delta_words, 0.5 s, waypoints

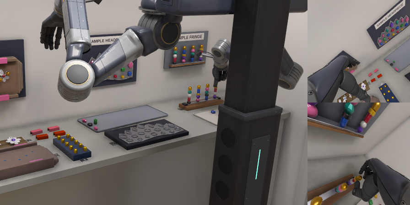R 321 531 1917, 1 100 5, 24 -5 97, 12, tips 18 28 106, 17 66 107, 6 44 71, -10 39 64, -21 39 57. L -285 285 1377, 0 100 0, 57 0 -82, 96, tips 15 12 123, 21 -106 124, 4 -106 125, -13 -107 122, -28 -104 102. Base. Camera 1434, 2 31 95, 100 -6 0

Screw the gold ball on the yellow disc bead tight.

R near 1 ccw 53 close 4t500505500i501495500m500500502r500500502l500500502 L right 1 tipaway 0 B500500500
